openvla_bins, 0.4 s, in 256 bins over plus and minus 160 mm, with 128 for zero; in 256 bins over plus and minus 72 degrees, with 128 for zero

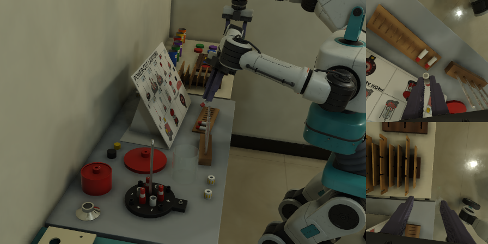R 230 -352 1892, -8 88 48, 97 18 -18, 58. L 97 -97 1612, -36 90 26, 58 43 -69, 13. Base. Camera 819, 7 -88 -48

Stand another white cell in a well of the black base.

128 128 128 128 128 128 116 111 129 77 144 96 97 0 128 128 128
